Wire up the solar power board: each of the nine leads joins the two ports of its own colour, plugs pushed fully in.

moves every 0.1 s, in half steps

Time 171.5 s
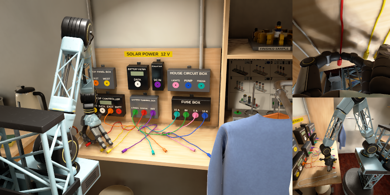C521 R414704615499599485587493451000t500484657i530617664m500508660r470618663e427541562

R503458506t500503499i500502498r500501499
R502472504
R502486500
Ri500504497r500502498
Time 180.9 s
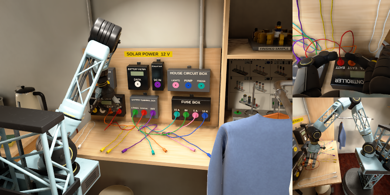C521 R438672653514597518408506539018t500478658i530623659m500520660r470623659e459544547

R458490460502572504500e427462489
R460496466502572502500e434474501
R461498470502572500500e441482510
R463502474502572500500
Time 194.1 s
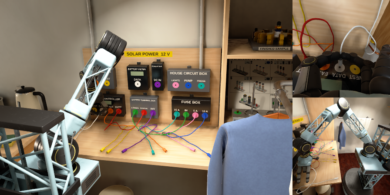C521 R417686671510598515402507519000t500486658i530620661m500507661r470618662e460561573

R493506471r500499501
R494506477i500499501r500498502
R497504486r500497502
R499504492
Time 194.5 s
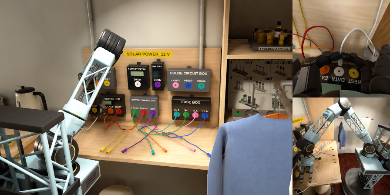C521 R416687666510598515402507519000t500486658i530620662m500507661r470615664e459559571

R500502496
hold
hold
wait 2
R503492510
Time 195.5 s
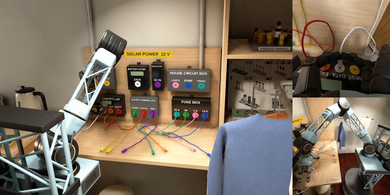C521 R417685671510598515402507518000t500486658i530619662m500507661r470615665e460560572

R504500518e499510510
R504498516e499508508
R503498514e501506508
Re501504506
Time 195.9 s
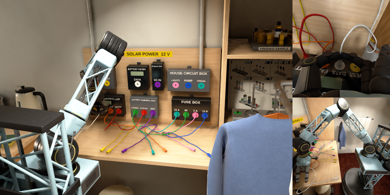C521 R418685674510598515402507518000t500486658i530619662m500507661r470615665e460562574

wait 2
R502500504r500501499
hold
Ri500501499r500502499
Rr500502499
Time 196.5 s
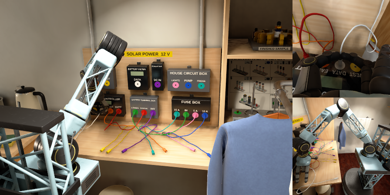C521 R418685674510598516402507518000t500486658i530619662m500507661r470616664e460562574

hold
hold
R501502506504498498500
R499502508506496497500
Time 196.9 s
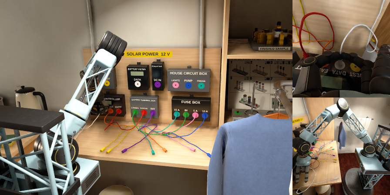C521 R418685674510598517402507517000t500486658i530618663m500507661r470617663e460562574

R497500512
R502500516504498500500
R504500518
R508500517t500505497m500492496
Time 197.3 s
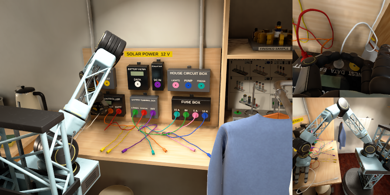C521 R417685675511598519402507516000t500485659i530618663m500508660r470617663e459561574

R508498519i500502498r500499501
R508500517t500506496m500490495r500498501
hold
Rt500507496i500502498m500489494r500498501
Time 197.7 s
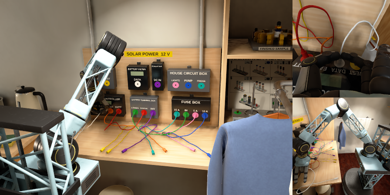C521 R418686677511598519402508516000t500485659i530615665m500508661r470615665e460562575

hold
Rt500508495i500503498m500487493r500498501
hold
Rt500509495i500503497m500486492r500498502
hold
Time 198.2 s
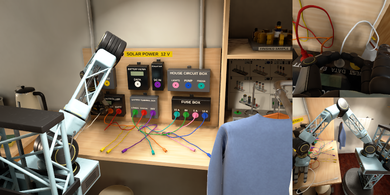C521 R418686677511598519402508516000t500485659i530615665m500508661r470613666e460562575

R501498508t500508495i500503497m500487493r500500501
R500498504t500502497i500507494m500497496r500505497
R498498502t500495499i500509493m500507499r500510492
R500498500t500493499i500508494m500511499r500510491
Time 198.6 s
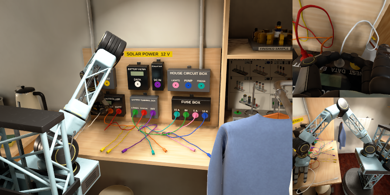C521 R418685677511598519402507516004t500483658i530617664m500510659r470619662e459562575

R497494494t500493500i500506495m500512500
R497486488t500494500i500505495m500508501r500504496
R494476479t500497500i500505495m500503501
R493466467t500499500i500504496e501476468
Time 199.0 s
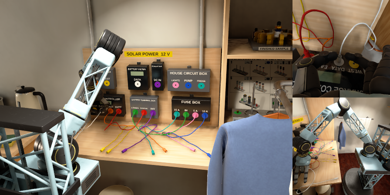C521 R417682674511598519402507516019t500477658i530623658m500520660r470624657e459560572

R491458449500508500500t500501500
R489448429500522502500t500501500
R492450420502540502500
R500462424502558502500
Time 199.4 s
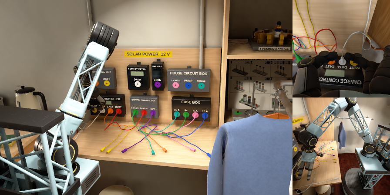C521 R415673660513597519406506535018t500478658i530624657m500520661r470624657e454549560

R512480438502568502500
R515490448502572502500e452464467
R517494454502574502500e460474478
R518498458502574500500e462480486
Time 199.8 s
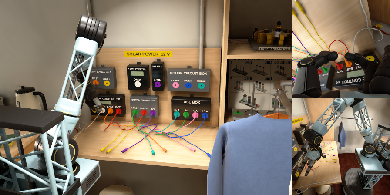C521 R419670650520597513435503576018t500478658i530624657m500520661r470624657e444540552

R518502462502572500500e465484492
R518504464502572498500e469488495
R519504466502572498500e476492498
R519506466502572498500
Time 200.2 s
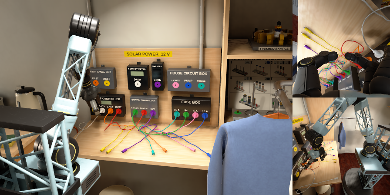C521 R422671642525597503480502598018t500478658i530624657m500520661r470624657e437537551

R519508468502572498500
R519508468502572498500
R521510468502572498500
R519510468502572498500e497502506
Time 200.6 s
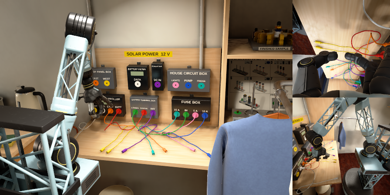C521 R426673635525597492530500595018t500478658i530624657m500520661r470624657e433537551

R521512468500572496500e501504508
R519514468500572496500e503504508
R519516466500572496500
R519516466500572498500
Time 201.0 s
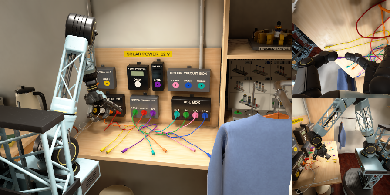C521 R430676628520596481573498568018t500478658i530624657m500520661r470624657e434537553

R521518466500572498500
R518520464500572496500
R516524460498572496500
R516528458498572496500e512504501
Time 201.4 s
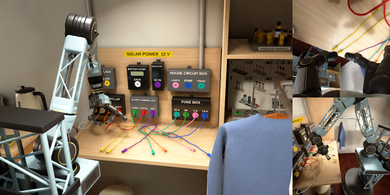C521 R433680621510596473597497524018t500478658i530624657m500520661r470624657e434538553

R515534454498572496500e516504500
R513540448498572496500
R506548443496564496500
R500558438496550498500
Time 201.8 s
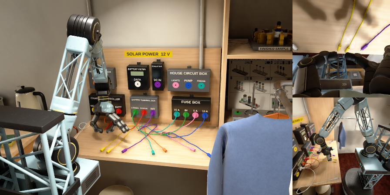C521 R435689610498595469597494477018t500478658i530624657m500520661r470624657e436538553

R495554446498532498500
R494538462
R494520481500504500500
R497510490
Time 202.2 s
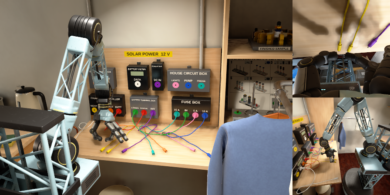C521 R434697603495595468594494467018t500478658i530624657m500520661r470624657e437539554

R502504496
R502502498
hold
R498500500
hold
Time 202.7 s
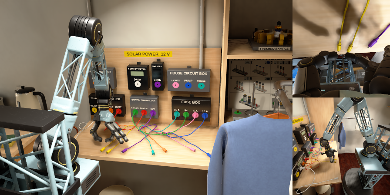C521 R434697603495595468594494467018t500478658i530624657m500520661r470624657e438539555

hold
hold
R500508502506500497500
R501516506510502495500
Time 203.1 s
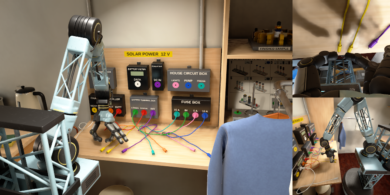C521 R434698603496595470594493467018t500478658i530624657m500520661r470624657e437539555

R501530510517502492500
R503540514521504490500
R501542510519502492500
R501538506514502495500
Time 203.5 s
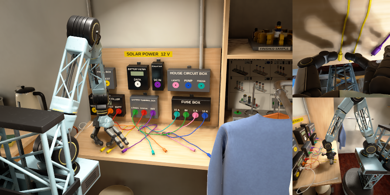C521 R434706606501598482593493464018t500478658i530624657m500520661r470624657e435539556

R500530502e506508516
R500524500e508510515
R500514498502500500500e505506508
Re500502502
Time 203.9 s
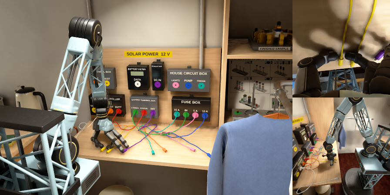C521 R434709606501599484593493464018t500479657i530624657m500520661r470624657e436541559

hold
hold
Rt500500501m500498499
Rt500503501m500494499
hold
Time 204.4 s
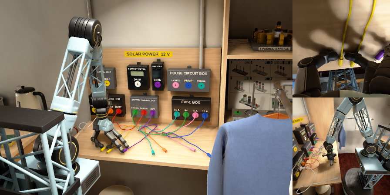C521 R434709606501599485593493464016t500479657i530624657m500518660r470624657e436541559

Rt500504501m500495500
Rt500503501m500496500
Rt500503501m500496500
Rt500503501m500495500
